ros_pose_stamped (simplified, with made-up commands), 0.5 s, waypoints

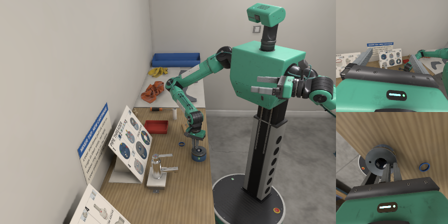R 414 -159 917, 0 1 -100, 41 -91 -1, 9. L 482 242 1491, 42 -91 -7, -91 -41 -7, 110. Base. Camera 1274 736 1899, -51 -69 -51, -79 61 -4
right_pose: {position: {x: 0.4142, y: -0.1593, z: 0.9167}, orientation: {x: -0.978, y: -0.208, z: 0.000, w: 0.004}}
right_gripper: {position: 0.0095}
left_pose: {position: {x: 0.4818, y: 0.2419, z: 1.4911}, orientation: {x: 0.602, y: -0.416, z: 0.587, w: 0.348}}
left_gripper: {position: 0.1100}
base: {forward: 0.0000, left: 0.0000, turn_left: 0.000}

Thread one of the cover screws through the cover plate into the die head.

right_pose: {position: {x: 0.4142, y: -0.1588, z: 0.9171}, orientation: {x: -0.923, y: 0.385, z: 0.001, w: 0.002}}
right_gripper: {position: 0.0000}
left_pose: {position: {x: 0.4818, y: 0.2420, z: 1.4911}, orientation: {x: 0.602, y: -0.416, z: 0.587, w: 0.347}}
